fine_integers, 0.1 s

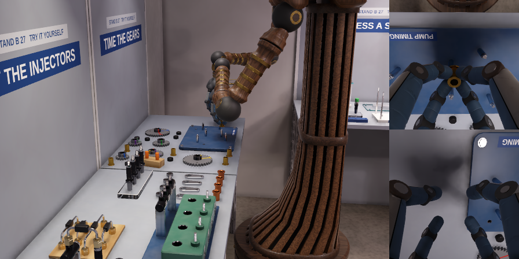R 423 -291 111, 0 0 -100, 70 71 0, 62, tips 0 -40 179, 41 0 178, 0 41 178, -41 0 179. L 376 -57 105, -1 1 -100, -72 70 2, 15, tips 0 18 177, 17 0 177, 0 -17 177, -17 0 177. Base. Camera 163 2208 742, 15 -95 -29, -99 -15 0
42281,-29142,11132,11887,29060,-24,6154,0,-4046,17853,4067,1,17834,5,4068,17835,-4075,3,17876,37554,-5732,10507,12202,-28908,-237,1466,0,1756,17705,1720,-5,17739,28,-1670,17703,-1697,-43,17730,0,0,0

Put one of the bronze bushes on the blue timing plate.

42303,-29064,11153,11882,29052,-36,6158,0,-4050,17851,4104,1,17846,5,4104,17847,-4114,3,17843,37885,-6424,10546,12205,-28965,6,21,0,-143,16504,-1377,-93,15544,22,1322,15607,1394,-30,15538,2,-9,-4
